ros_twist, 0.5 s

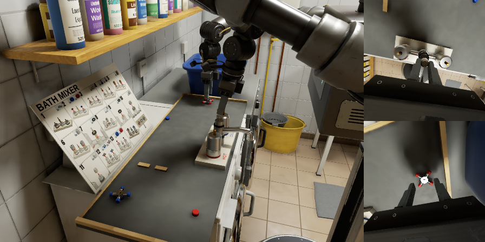R 529 -353 915, 0 0 -100, -4 -100 0, 48. L 404 11 1016, 20 0 -98, 0 -100 0, 19. Base. Camera 275 831 1407, 27 -84 -47, -95 -31 -1

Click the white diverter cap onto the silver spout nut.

right_twist: {linear: {x: 0.000, y: 0.000, z: 0.000}, angular: {x: 0.00, y: 0.00, z: 0.00}}
right_gripper: {position: 0.048}
left_twist: {linear: {x: 0.000, y: 0.000, z: -0.007}, angular: {x: 0.00, y: 0.00, z: 0.00}}
left_gripper: {position: 0.009}
cmd_vel: {linear: {x: 0.000, y: 0.000}, angular: {z: 0.000}}
